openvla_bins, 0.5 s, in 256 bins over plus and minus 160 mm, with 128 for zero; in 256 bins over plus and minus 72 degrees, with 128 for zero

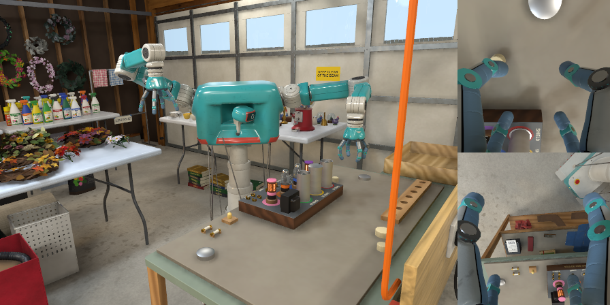R -278 -174 1341, 3 96 27, 100 -2 -4, 126, tips 0 -73 123, 72 0 123, 0 72 123, -72 0 123. L 514 17 1395, 3 97 26, 100 -5 5, 76, tips 0 45 123, 45 0 123, 0 -45 123, -45 0 123. Base. Camera 546, -4 -96 -27

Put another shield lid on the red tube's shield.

128 128 128 128 128 128 255 128 128 128 128 128 128 128 128 128 128 128 128 184 156 181 128 128 128 154 128 128 128 128 128 128 128 128 128 128 128 128 128 128 128
